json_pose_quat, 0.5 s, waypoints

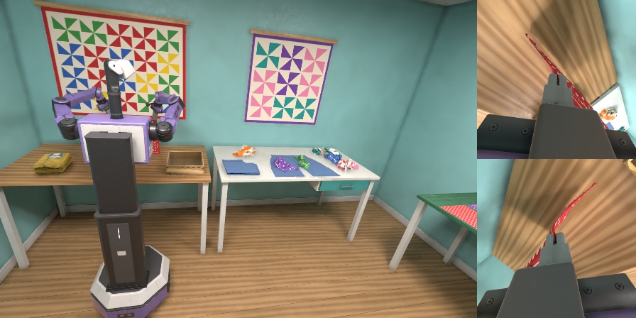R 693 -107 372, 28 29 -92, -65 -65 -40, 3. L 694 226 372, 28 -29 -91, 64 -65 41, 1. Base. Camera -1310 -385 881, 89 -21 -39, -19 -98 9
{"right": {"position": [0.693, -0.107, 0.372], "rotation": [0.190, -0.904, 0.375, -0.077], "gripper": 0.003}, "left": {"position": [0.694, 0.226, 0.372], "rotation": [0.192, 0.904, 0.373, 0.078], "gripper": 0.001}, "base": [0.000, 0.000, 0.000]}

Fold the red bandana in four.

{"right": {"position": [0.691, -0.107, 0.368], "rotation": [0.194, -0.903, 0.375, -0.081], "gripper": 0.005}, "left": {"position": [0.692, 0.226, 0.367], "rotation": [0.192, 0.905, 0.372, 0.079]}}
